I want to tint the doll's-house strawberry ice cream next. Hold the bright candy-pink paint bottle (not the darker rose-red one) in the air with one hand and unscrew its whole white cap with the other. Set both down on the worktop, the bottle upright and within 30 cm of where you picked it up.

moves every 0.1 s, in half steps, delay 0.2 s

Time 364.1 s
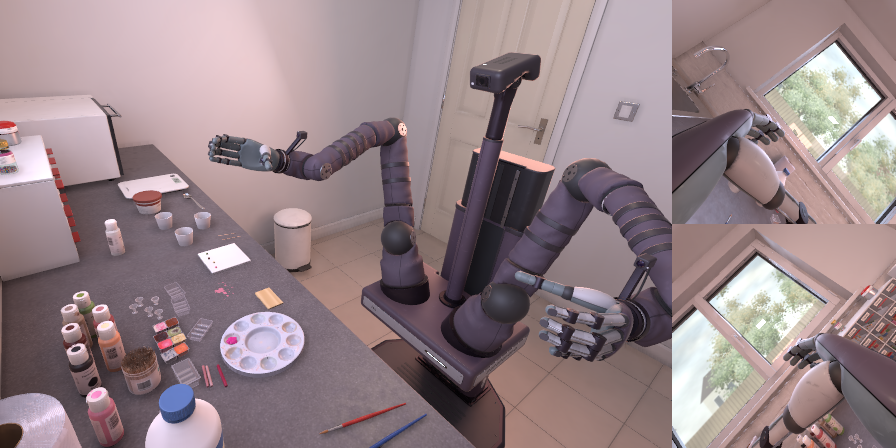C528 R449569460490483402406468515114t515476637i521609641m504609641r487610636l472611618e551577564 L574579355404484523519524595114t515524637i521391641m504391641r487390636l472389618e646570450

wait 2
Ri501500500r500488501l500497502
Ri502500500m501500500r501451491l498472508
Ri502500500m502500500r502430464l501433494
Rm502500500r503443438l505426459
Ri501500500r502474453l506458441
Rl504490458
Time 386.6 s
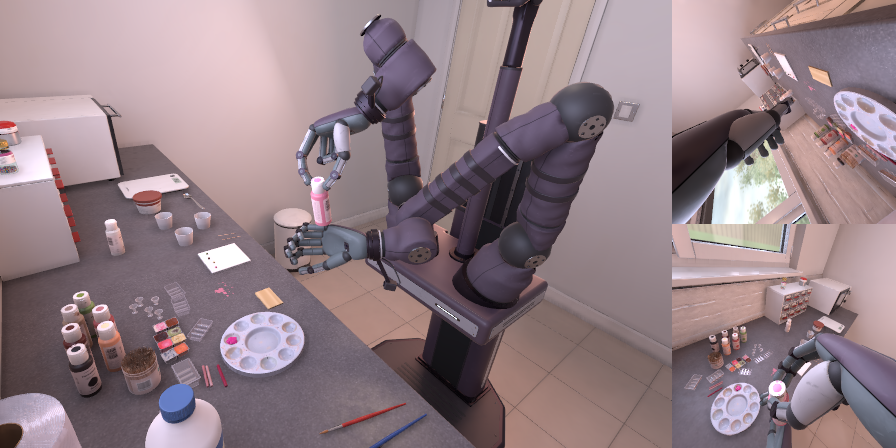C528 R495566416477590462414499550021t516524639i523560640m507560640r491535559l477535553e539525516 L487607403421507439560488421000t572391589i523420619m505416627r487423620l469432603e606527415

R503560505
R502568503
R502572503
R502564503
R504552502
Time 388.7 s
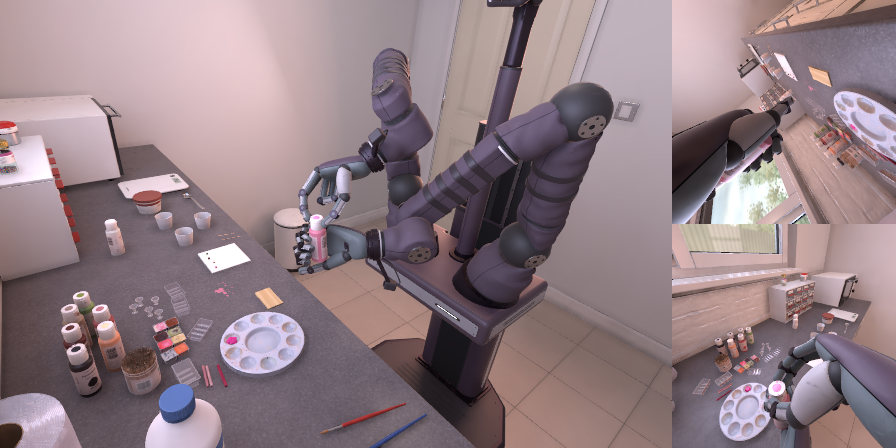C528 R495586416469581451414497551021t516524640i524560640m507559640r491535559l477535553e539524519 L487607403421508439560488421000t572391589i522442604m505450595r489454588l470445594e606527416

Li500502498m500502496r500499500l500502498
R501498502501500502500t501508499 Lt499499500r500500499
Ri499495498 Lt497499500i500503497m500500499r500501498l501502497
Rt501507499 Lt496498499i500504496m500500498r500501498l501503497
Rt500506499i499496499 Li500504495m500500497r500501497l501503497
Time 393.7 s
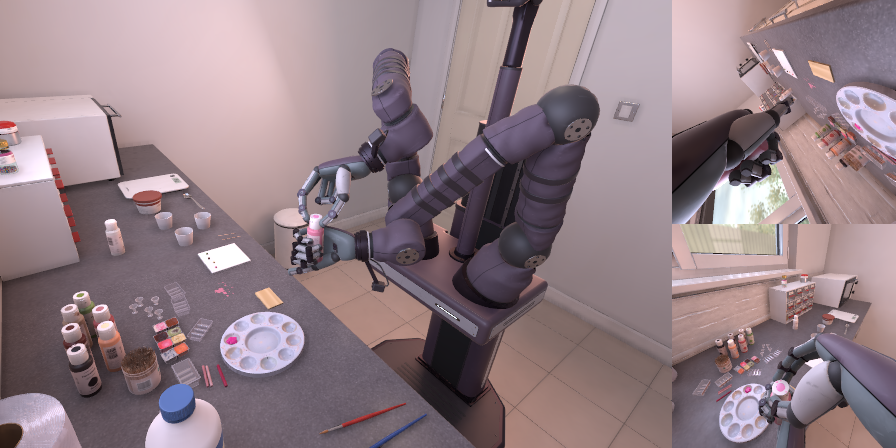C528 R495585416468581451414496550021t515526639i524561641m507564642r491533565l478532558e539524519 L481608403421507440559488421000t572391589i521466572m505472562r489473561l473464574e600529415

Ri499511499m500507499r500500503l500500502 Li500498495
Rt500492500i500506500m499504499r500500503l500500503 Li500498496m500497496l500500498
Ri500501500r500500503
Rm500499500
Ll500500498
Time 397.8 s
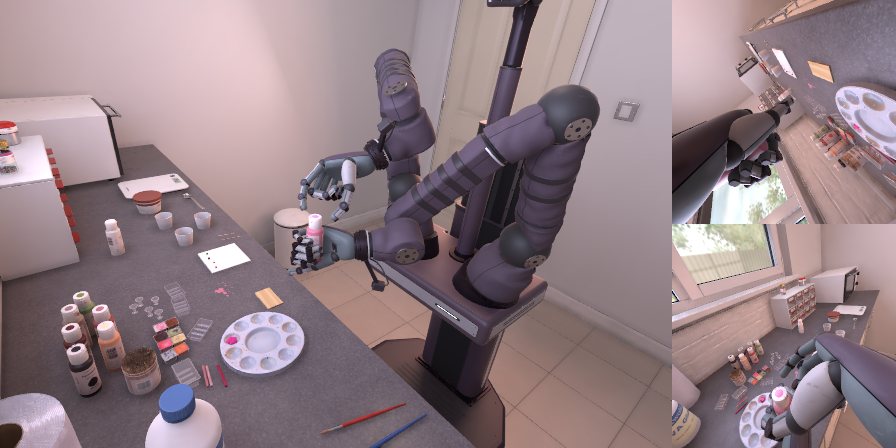C528 R496580417460567437414498552033t515506640i515572641m507535580r491533570l478532562e540524527 L481608403421507439560488421000t572391589i521466571m505472561r489474561l473465573e601529415

R503502505493502504500t500506500i501487497m500500498r500500499l500500499
R505504504493502504500t500500499i501500500m500499500r500499500l500500501
R505502504492500502500t500501499i500501500m500499500
R503502505492500502500t500501500i499507501m500500501
R503502505492500502500t500501500
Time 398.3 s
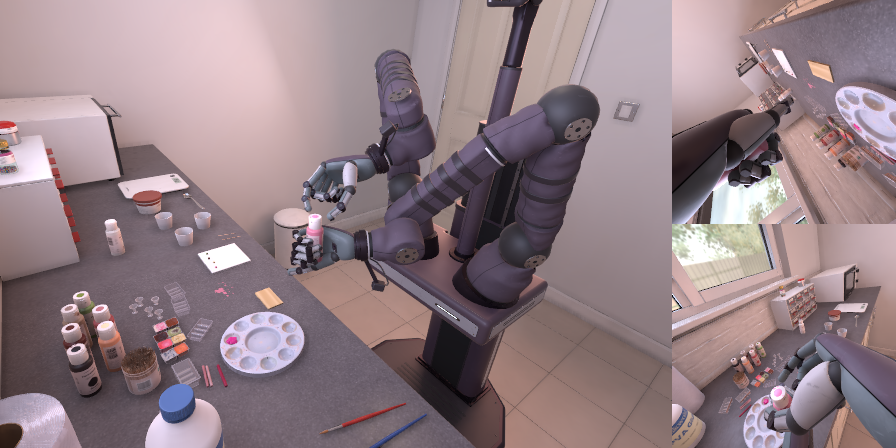C528 R496581418458562434415499552025t515511639i516569640m507535580r491532570l478532563e540524527 L481608403421507439560488421000t572391589i521466571m505472561r489474561l473465573e601529415

R504504507493500504500
R503504505491500505500
R503504505491502505500
R503504505493502504500
R503504505493500504500
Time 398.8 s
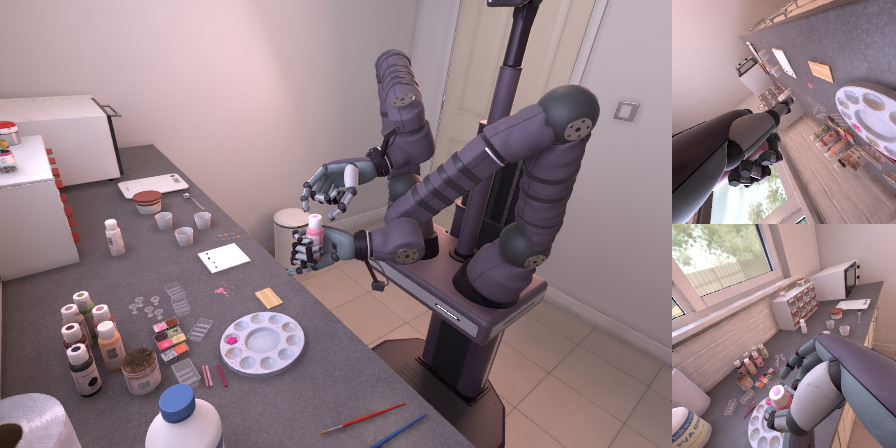C528 R496582418457557430415499552026t515512639i515571640m507535580r491532570l478532563e541524529 L481608403421507439560488421000t572391589i521466571m505472561r489474561l473465573e601529415

R503502505493500504500
R503502505493500504500
R503504505493500504500
R503504505492500502500
R503502505492500502500
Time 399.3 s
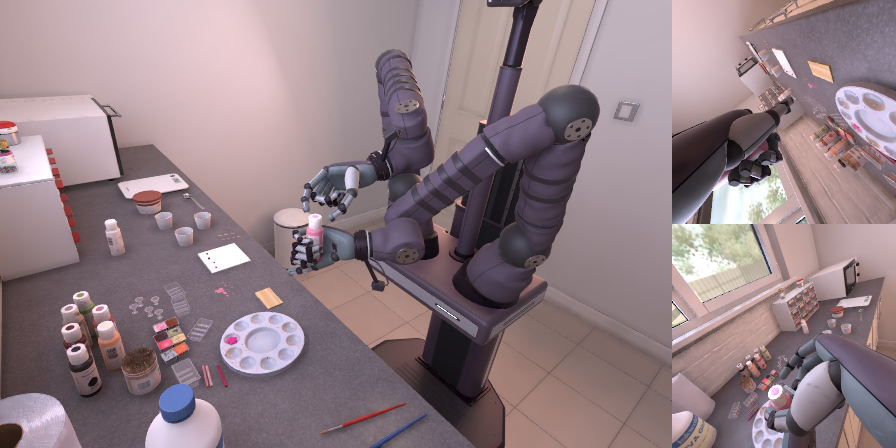C528 R496583419455553428415499553026t515512639i515571640m507535580r491532570l478532563e541524529 L481608403421507439560488421000t572391589i521466571m505472561r489474561l473465573e601529415

hold
R504500502
hold
hold
hold
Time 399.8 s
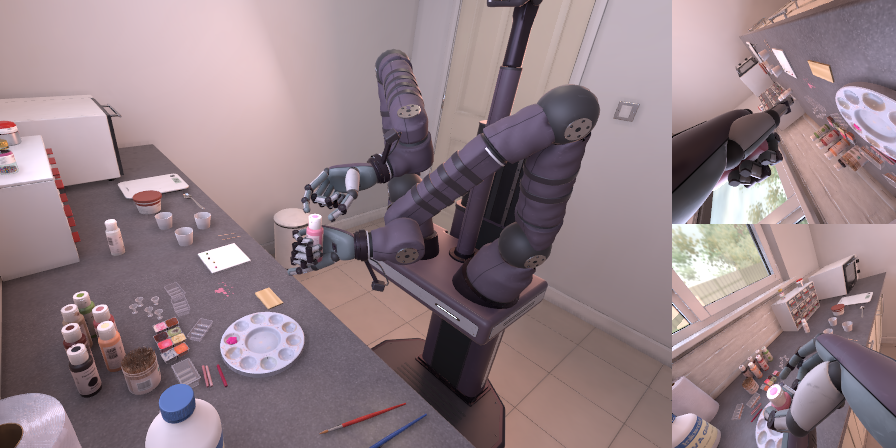C528 R496583419455550426415500553026t515512639i515571640m507535580r491532570l478532563e541524530 L481608403421508439560488421000t572391589i521466571m505472561r489474561l473465573e600529415

R499504498t500505500i500496500
R496512493t501512499i501489498m500500498r500501499l500500498
R494516490t500504500i500497500m500500499r500501500l500499500
R495516489t501513498i502487496m500500498r500500499l500500499
R499510494t500496501i500503501m500500501r500500501l500500501
Lm500497496
Rt499492501i499507502 Li500499498m500498500r500498500
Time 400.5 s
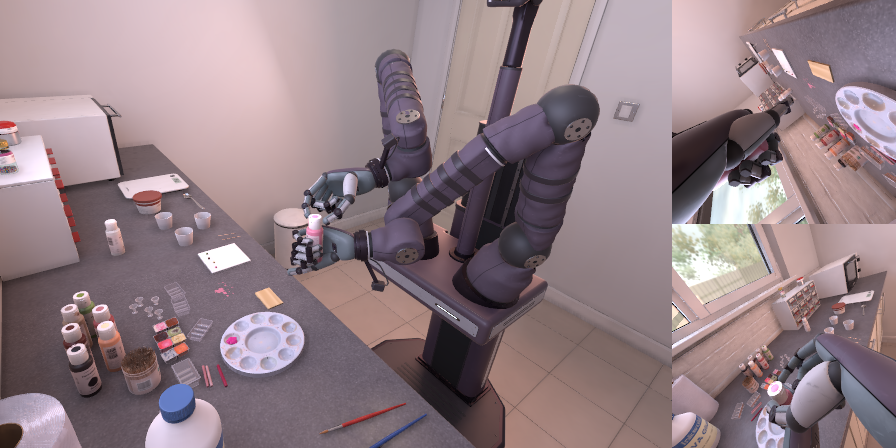C528 R495585418454550426415500553009t516524638i516561639m507535578r491532569l478532562e540524527 L481608403421508439560488421000t572391589i521466571m505472561r489474561l473465573e600529415

Rt499498500i499503501
Ri500501500 Li501498495m500497495r500499496l500500498
Ri500499500
Rt500505500i500495500 Lm500497495r500499496
R501500502 Lm500497496
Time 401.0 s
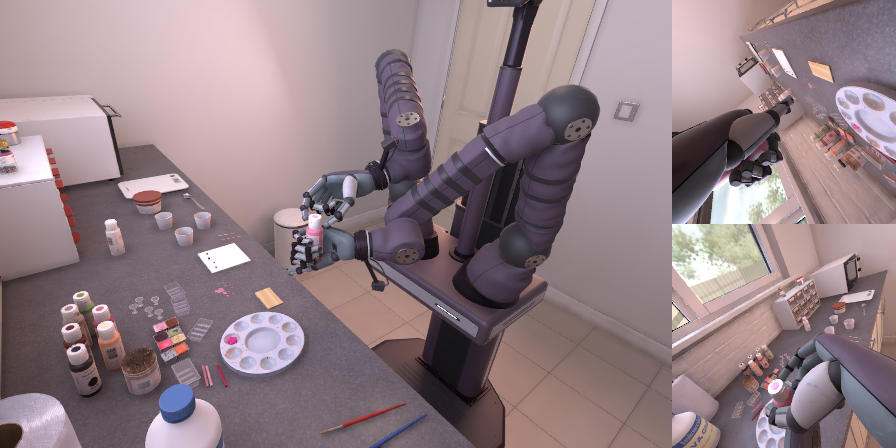C528 R495586417455550426415500553020t515517639i515568641m507535580r491532570l478532563e540524526 L481608403421507439560488421000t572391589i521467571m505472561r489474561l473466573e601529415

Rt500504500i500495500
R498500501t500504500i500495500
Ri500494500
R501498502t500504500i500500499 Li500499498m500498500r500498500
Rt501507499i501491497r500500499l500500499
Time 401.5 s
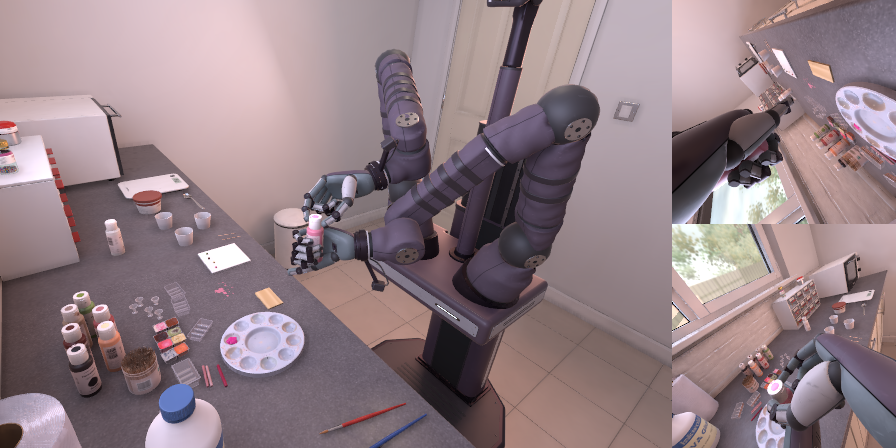C528 R495586417455550426415500553010t515523640i515562641m507535580r491532570l478532563e540524526 L481608403421507439560488421000t572391589i522467571m505473560r489474560l473466573e601529415

R503498501t502525492i503474488m500500497r500500497l500500497
Rt504540483i506459477m500500496r500500496 Li500498495m500497495r500499495l500500498
Rt505544480i508456473m500500496r500500496l500500497 Li500499498m500498500r500498500
Rt505544480i509455473m500500496r500501496l500501497 Ll500499499
Ri508454472m500500496r500501496l500501497 L503500501m500498500r500498500
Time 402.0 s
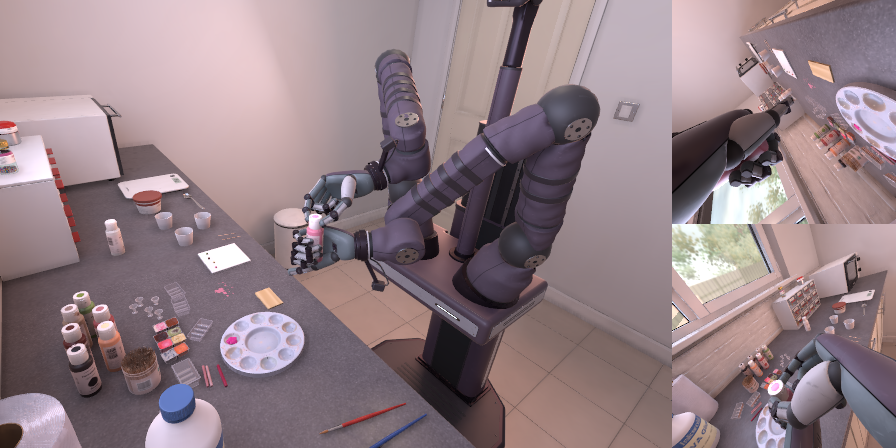C528 R495586417455550426415500553006t515527639i514560640m507535576r491533567l478532560e540524526 L481607403421507439560488421000t572391589i521467571m505473561r489474561l474466573e601529415

Rt505541481m500500496r500501497l500501497 Li500499498m500498500r500498500
Rt504535485i507458477m500500496r500501497l500501497
Rt503528489i506464482m500500496r500501497l500501497 Lm500498499r500498499
Rt502522493i504471488m500501496r500501497l500501497
Rt502518495i504475491m500501496r500501497l500501497 Li501498492m500497494r500499494l500501497
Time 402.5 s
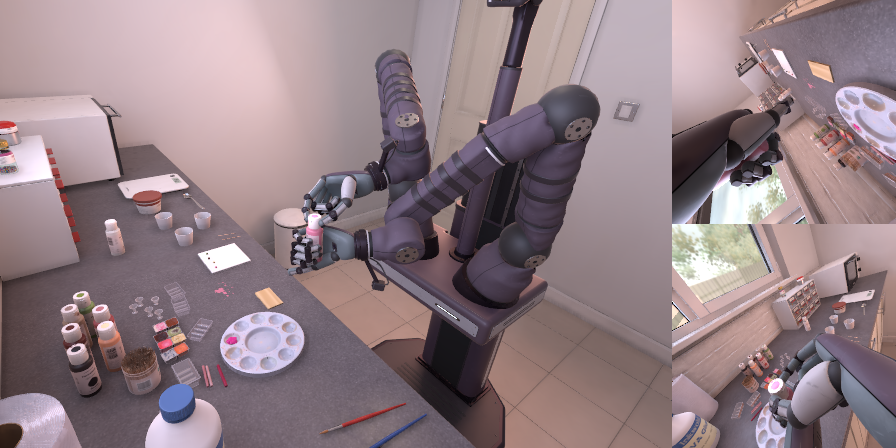C528 R495586417454550426415500553005t515528639i514561640m507535570r491534561l478534555e540524526 L481608403421508439560488421000t572391589i521467573m505472563r489473563l474465574e601529415

Rt502522493i505474489r500501497 Lm500497492r500499493
Rt503526491i505473488m500502499r500502498l499501499
Ll500500497
Li500498494
Rt504531489i506469485r500500501 Li500498495
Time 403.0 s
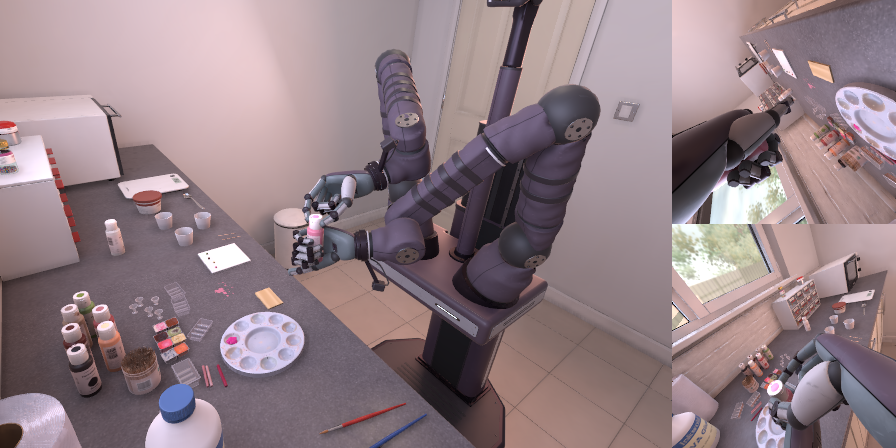C528 R495586417455550426415500553008t514525639i513559640m507538565r491537557l477535552e540524526 L481608403421508439560488421000t572391589i521468570m505473559r489474559l474466573e601529415

Rt505535487i507465482 Lm500497496l500500498
Rt505539484i507461478
Rt505541482i507460476
R501498502500498500500
R498498504500486500500t504534487i505464481m500500499r500500499l500501500 Li500499499m500498500r500498500
R494496506501470502500t504531489i505466483 Li500499498
R493496507501458502500t504536486i505462479
R493498507500452500500t504536486i506463480 Li501498494m500497495r500499496
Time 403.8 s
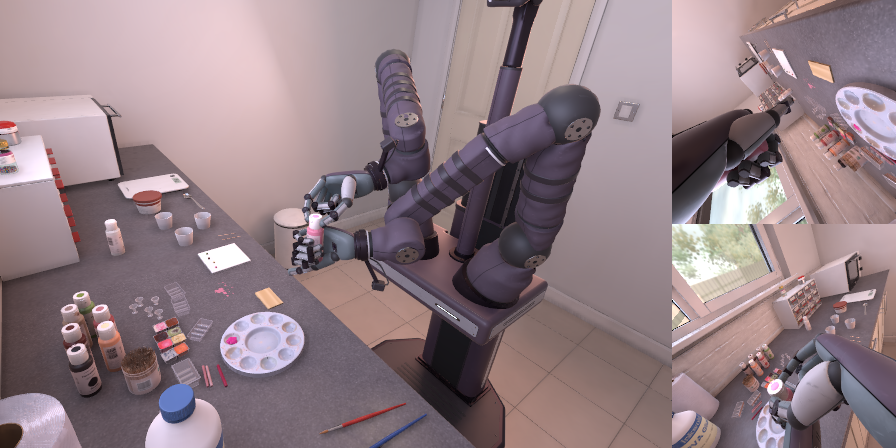C528 R495586417458550425413501549007t514526639i515559640m507538565r491537557l477536551e540524529 L481608403421508439560488421000t572391589i521468571m505473560r489474560l474467572e601529415

R493498504500450500500t503532488i506468484 Li501499498m500498500r500498500l500499499
R493496504498450501500t502533487m500500501 Lm500498499r500498500l500499498
R493496504498448501500t503538484i506465481 Li500498497r500498499
R495496503500448500500t503542481i507461478r500500501 Li500498497m500498499r500498499
R495498503500446500500t503547478i508459475 Li500497493m500496495r499498494l500500497
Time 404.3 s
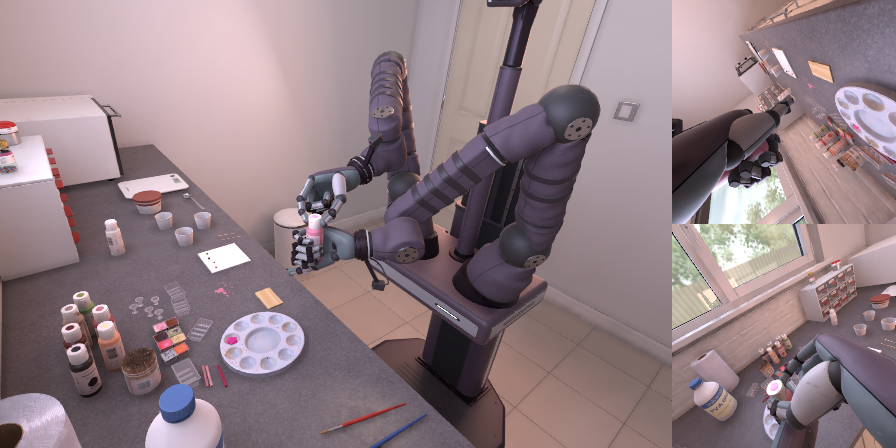C528 R494586417483550415402500520008t516525640i514558639m507538565r491537557l477536552e541527543 L481608403421508439560488421000t572391589i522468571m505473561r489475561l474467573e601529415

R497496502500450500500i508459476
R498494501497462499500i507460477
Li501497494r500498496l499500497
hold
Li501497494r500498496
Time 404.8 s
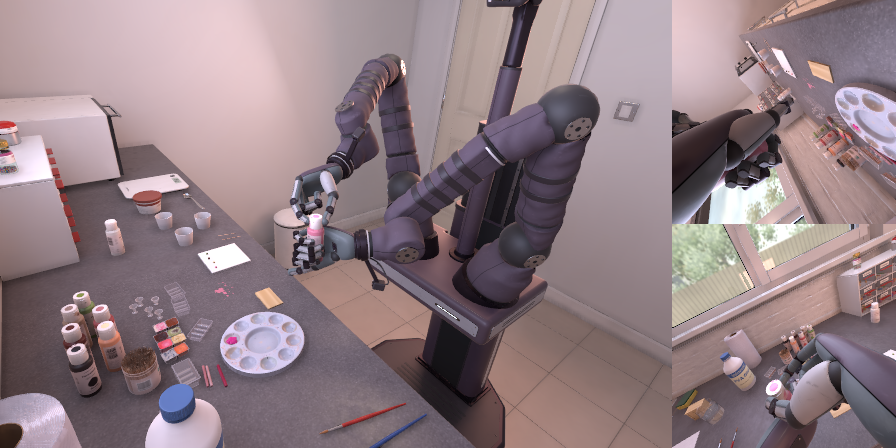C528 R494587418509551414401500490008t519524640i514557638m507538565r491537558l477536552e541529549 L481608403422508439560488421000t572391589i521470568m505474558r489476557l474468571e601528415

Rt499547477 Ll500500497
R503498501 Li500497494r500497496
Lm500495498
Ll500500497
R504500500500496500500 Li501497494
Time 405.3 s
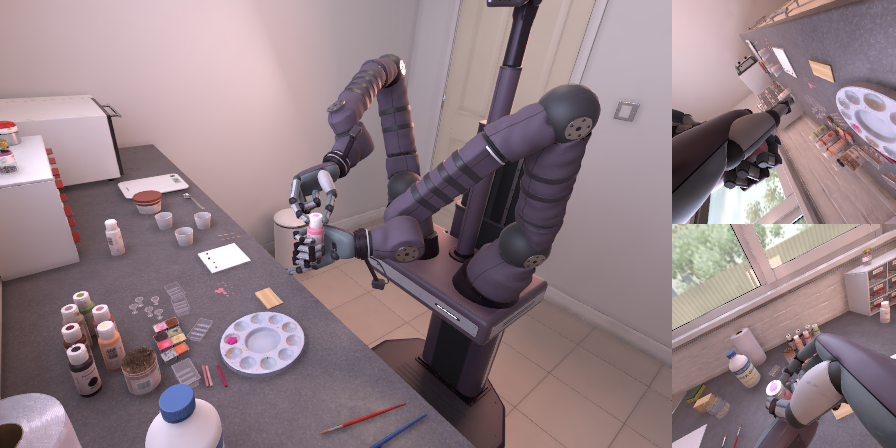C528 R494586417511550414401500488008t519524640i514557638m507538565r491537558l477536552e541529549 L481607403422509438561488421000t572392589i521470566m505474557r489476556l473470570e601528416

R505504501502490499500e489506505
R504504500502486499500 Lr500497496
R500498500500482500500 Ll500499497
R500494500498482501500t498547477i507459478
R500494500497482502500
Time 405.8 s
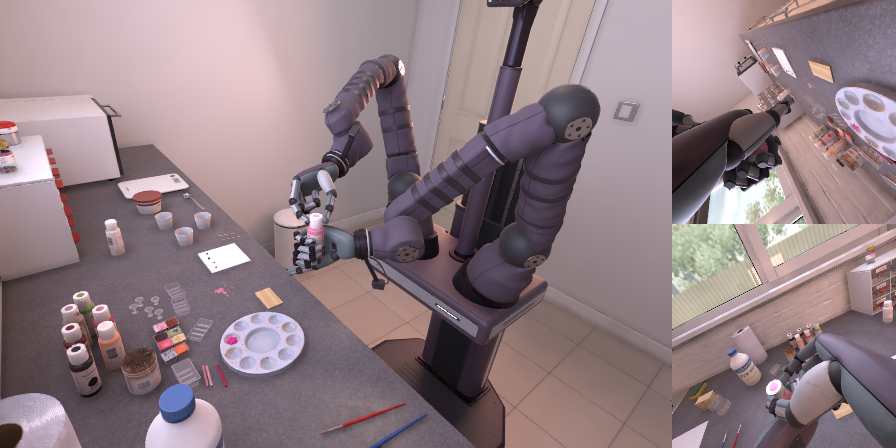C528 R494586418514551415401501484008t519525640i514558638m507538565r491537558l477536552e539529550 L481608403422509438561488421000t573392589i522471566m505474557r489476556l473470569e601529415

R497494499497482502500
R497494499497480502500 Li500497494
R499498498498476501500e406558541
R499498498500474500500t501544478i507458476
R500502496499470498500
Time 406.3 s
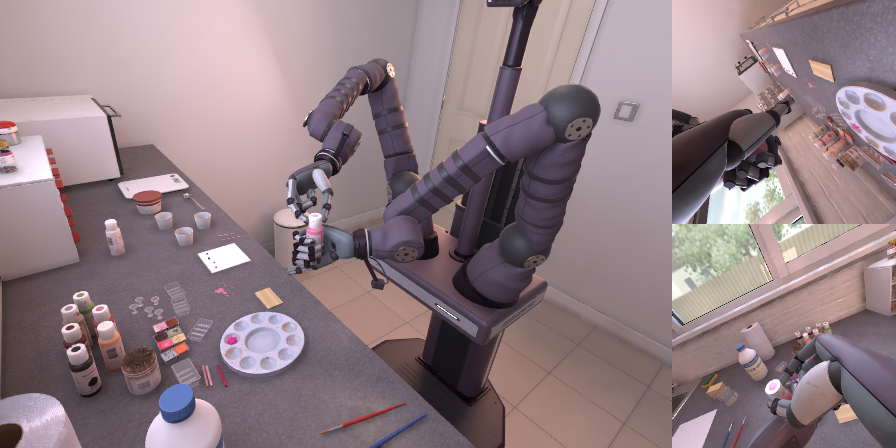C528 R494585418523550417404499473006t515527639i514558639m507538565r491537558l477536552e529535556 L480607403422510439560489421000t573392589i521471566m505474557r489476555l474470569e601528415

R499500494499464498500e360618539
R496502493500456500500
R496502493500450500500 Lr499497496l500499497
R498502489500448500500t506539481i507456474
R502502487500446500500t511535483i507458474
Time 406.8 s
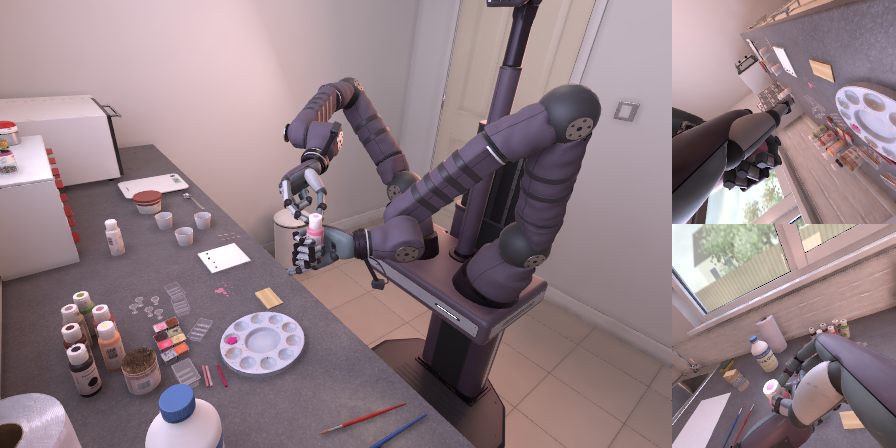C528 R493586418541550424412500453000t509535636i515556639m507538565r491537558l477536552e503558563 L481607402421510439560489421000t573392589i521471566m505474557r489476555l474470569e601529415

R504502488500448500500 Lr500497496
R507502489498460501500
Rt511524489i505474483l500499500 Lr500497496l500499496
Rt510517493i504477486l500499501
Rt510518492m500499501r500499500
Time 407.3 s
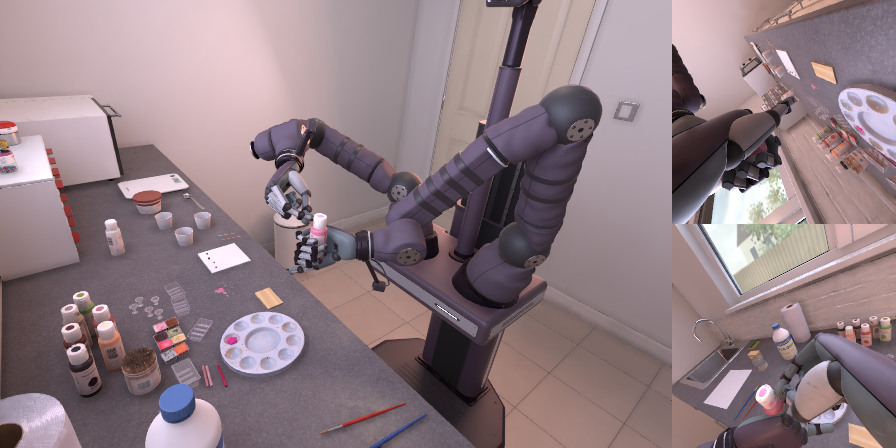C528 R491587417562550440430500428000t508552630i518537632m507538565r491537558l477536552e484584557 L481607404420507441558490419000t573392589i521471565m506474556r489477554l474471569e602529415

Rt510519490i504476485 Lr499497496
Rt511520489i505476483
R503498501500500500500i505476482 L502498499500500500500
Rt510520489i505476482m500500499
Rt510521488i506476482
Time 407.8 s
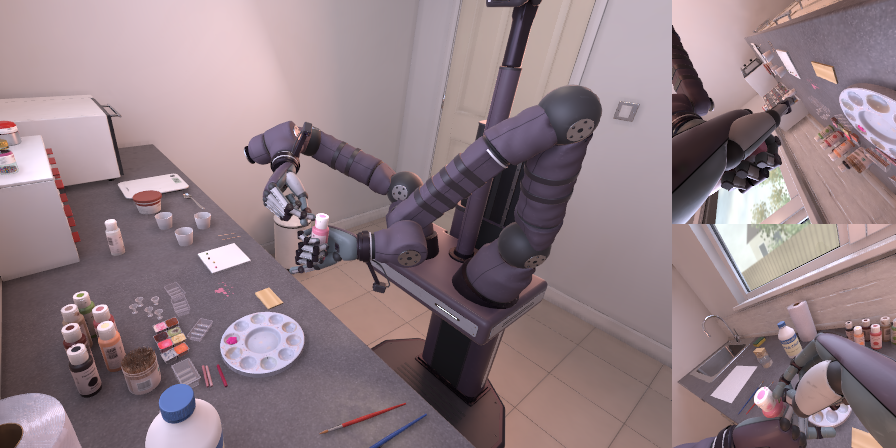C528 R491587417564550441433500426000t508554631i518535633m507538567r491536558l477535552e483586556 L482607404419506441558490419000t573392589i521471565m506474556r489477553l474471568e601529414

Ri504486491r500501500 Ll500499496
Rt508518490i503492495l500500499
R501496502t507513495i502496498m500500498r500502498l500501498
R495490508t505506500i502501500m500501497r500501497l500501498 Li501497495m500495499l500499497
R488482514t504500503i501507503m500501497r500501497l500501498
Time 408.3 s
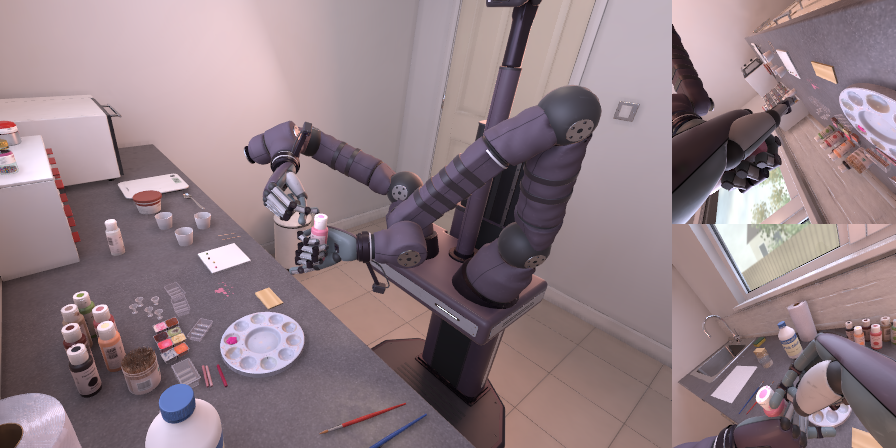C528 R492586417564550441433500426000t510559628i521519624m507540566r491537557l477535552e483586556 L481607404419506441558490419000t573392589i521471565m505474556r489477554l474471568e601529414

R482476520t503494505i500511506m500501497r500501497l500501498
R482476520t503489507i499516509m500501497l500501498
Rt503483508i500521511m500500497l500502499
Rt501485506i500516507m500496499r500500503l500499502
R499496503t502489505i499515506m500493515r500495516l501494514
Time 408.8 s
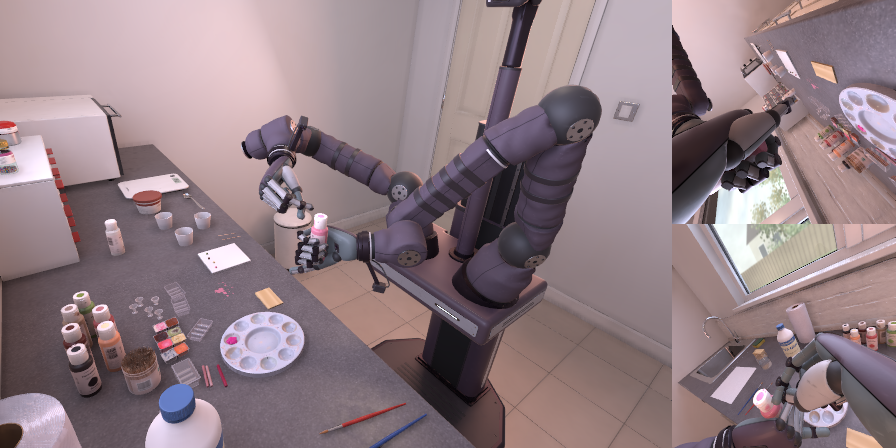C528 R488583420564550441432500426000t511550636i519532631m506542565r491537554l477537548e484586558 L481607404419506441558490419000t573392589i522471565m506474556r489477554l474471568e601529414

Rt503491504
Ri500511504
Ri500509503
Ri500505501
Ri499504501
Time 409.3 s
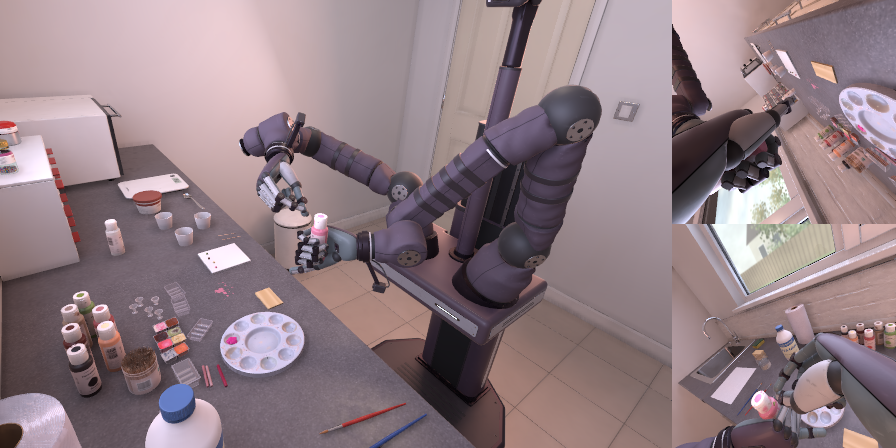C528 R488583421564550441432500426000t511538642i519549638m506535580r491532570l478532562e484587558 L481607404419506441558490419000t573392589i522471565m506474556r489477554l474471568e601529414

R503498498t502513495i500495497m500500499r500500499l500500499
Rt505530485i502477487m500500496r500501497l500501497
Rt507541474i505465476r500500496
Rt508536478i508469480m500500496r500500496l500501497
R504498500t509527485i507477486m500500496r500501496l500501497
